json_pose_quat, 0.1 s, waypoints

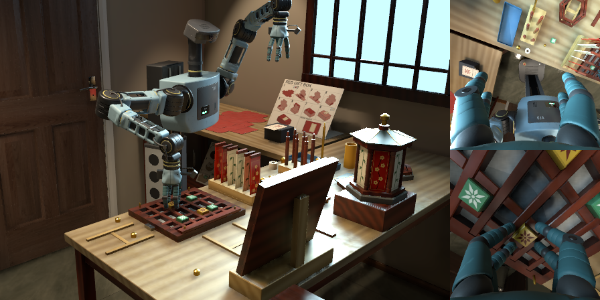R 246 -514 37, 0 0 -100, 40 -91 0, 30, tips 18 -23 131, 19 23 131, -19 24 131, -19 -23 131. L 395 114 503, 0 0 -100, 0 -100 0, 112, tips 19 66 131, 19 -66 131, -19 -66 131, -19 66 131. Base. Camera 1138 -1913 765, -42 86 -30, 90 44 2
{"right": {"position": [0.246, -0.514, 0.037], "rotation": [0.001, 0.978, 0.207, -0.003], "gripper": 0.030, "thumb": [0.018, -0.023, 0.131], "index": [0.019, 0.023, 0.131], "middle": [-0.019, 0.024, 0.131], "ring": [-0.019, -0.023, 0.131]}, "left": {"position": [0.395, 0.114, 0.503], "rotation": [0.000, -1.000, 0.000, 0.001], "gripper": 0.112, "thumb": [0.019, 0.066, 0.131], "index": [0.019, -0.066, 0.131], "middle": [-0.019, -0.066, 0.131], "ring": [-0.019, 0.066, 0.131]}, "base": [0.000, 0.000, 0.000]}

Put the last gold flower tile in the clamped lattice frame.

{"right": {"position": [0.246, -0.514, 0.036], "rotation": [-0.001, 0.978, 0.211, 0.000], "gripper": 0.028, "thumb": [0.018, -0.023, 0.132], "index": [0.019, 0.023, 0.132], "middle": [-0.019, 0.023, 0.132], "ring": [-0.019, -0.022, 0.132]}, "left": {"position": [0.396, 0.114, 0.503], "rotation": [0.000, -1.000, 0.001, 0.000]}, "base": [0.001, 0.000, -0.001]}
